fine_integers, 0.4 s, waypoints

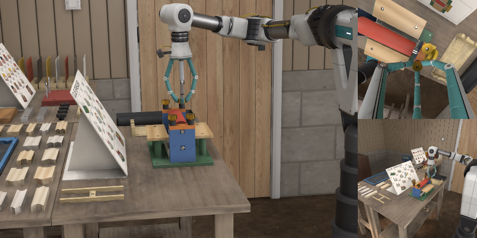R 479 -407 159, -1 0 -100, -8 -100 0, 22, tips 0 -18 198, 15 9 199, -15 8 198. Base. Camera 756 1594 588, -13 -96 -24, -99 14 -2
47896,-40719,15935,31372,-1329,-126,2154,0,-1752,19833,1469,896,19855,-1463,823,19821,0,0,0

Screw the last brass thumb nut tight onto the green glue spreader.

48024,-40801,16070,26020,-17540,-22,654,0,204,19124,-962,-604,18708,882,-428,18785,11,-14,3
